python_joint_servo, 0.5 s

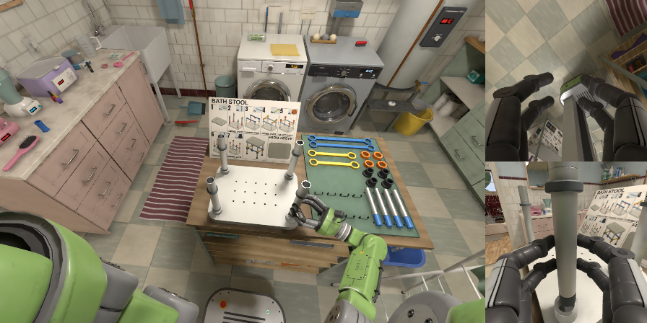R joints 33 -32 61 41 129 -119 21, 447 -139 148, 45 89 2, 89 -45 0, 21, tips 18 -18 146, 18 19 146, -18 19 145, -18 -18 146. L joints 78 -20 76 55 58 -145 125, 162 589 157, -1 0 -100, 82 -58 -1, 34, tips 18 25 147, 18 -25 147, -18 -25 147, -18 25 147. Torso joints 805. Base. Head 8 52. Camera 107 10 805, 61 8 -79, 14 -99 0
right.servo_j([0.582, -0.555, 1.071, 0.713, 2.254, -2.073, 0.358])
right.gripper.move(0.021)
right.move_thumb(0.018, -0.018, 0.146)
right.move_index(0.018, 0.019, 0.146)
right.move_middle(-0.018, 0.019, 0.145)
right.move_ring(-0.018, -0.018, 0.146)
left.servo_j([1.365, -0.351, 1.333, 0.965, 1.008, -2.536, 2.175])
left.gripper.move(0.034)
left.move_thumb(0.018, 0.025, 0.147)
left.move_index(0.018, -0.025, 0.147)
left.move_middle(-0.018, -0.025, 0.147)
left.move_ring(-0.018, 0.025, 0.147)
torso.move(0.805)
base.move(0.000, 0.000, 0.000)
head.move(0.137, 0.908)

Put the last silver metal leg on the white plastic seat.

right.servo_j([0.584, -0.554, 1.063, 0.709, 2.250, -2.074, 0.348])
right.gripper.move(0.006)
right.move_thumb(0.018, 0.003, 0.136)
right.move_index(0.018, -0.010, 0.132)
right.move_middle(-0.018, -0.008, 0.133)
right.move_ring(-0.018, 0.011, 0.132)
left.move_ring(-0.018, 0.026, 0.147)
